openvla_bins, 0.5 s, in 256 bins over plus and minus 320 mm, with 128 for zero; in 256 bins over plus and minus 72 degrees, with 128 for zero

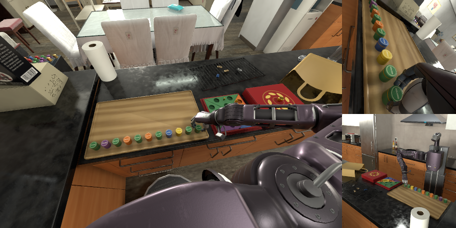R 133 66 570, 0 56 83, -82 -47 32, 29, tips 13 16 105, 20 58 105, 6 58 106, -9 34 55, -18 33 50. Base. Head -19 56. Camera 546, 0 -56 -83

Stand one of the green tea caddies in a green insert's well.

128 128 128 128 128 128 37 128 132 127 128 127 128 128 126 127 128 128 127 128 128 128 128 128 128 128 128
